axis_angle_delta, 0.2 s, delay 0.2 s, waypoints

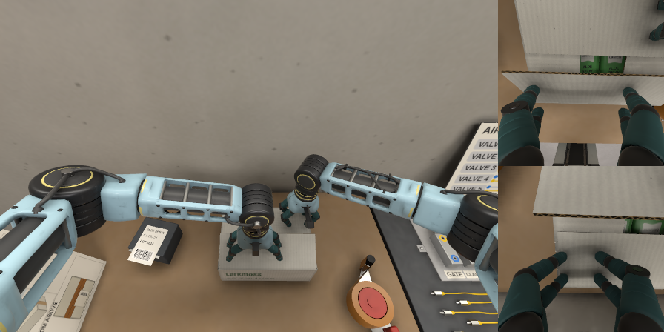R 469 -150 124, 0 0 -100, -3 100 0, 38, tips 19 -27 131, 19 27 131, -19 27 131, -19 -27 131. L 354 -14 160, -1 0 -100, 1 -100 0, 112, tips 16 67 131, 19 -66 131, -19 -66 131, -19 66 131. Base. Head 0 49. Camera 129 -1 757, 66 0 -75, 0 -100 0

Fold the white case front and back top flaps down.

right position: 0.1 0.0 -0.4; rotation: 0.07 -1.00 -0.02 0.6; gripper: 4.0; thumb: 0.0 0.0 0.0; index: 0.0 0.3 0.1; middle: 0.0 0.0 0.0; ring: 0.0 0.0 0.0
left position: 2.0 0.1 -3.6; rotation: 0.11 -0.44 0.89 0.9; thumb: 0.5 -0.1 0.1; index: 0.0 0.1 0.0; middle: 0.0 0.0 0.1; ring: 0.0 0.0 0.0
base: 0.0 -0.1 0.0
head: -0.1 0.0
